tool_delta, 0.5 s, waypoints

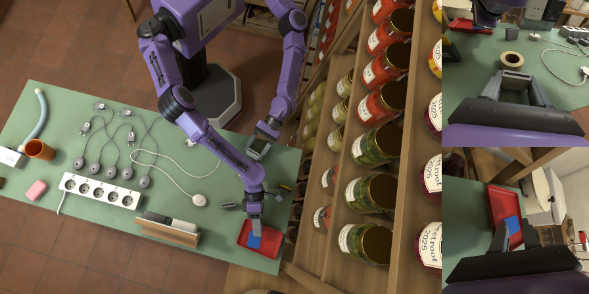R 135 1011 -17, 12 51 -85, -21 -83 -52, 30. L 131 1029 267, -51 40 -76, -83 0 56, 53. Base. Camera 1057, 0 96 27, 100 0 0

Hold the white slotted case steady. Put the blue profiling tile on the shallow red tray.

R509523439500500500500 L501500494500500500531 B500500500
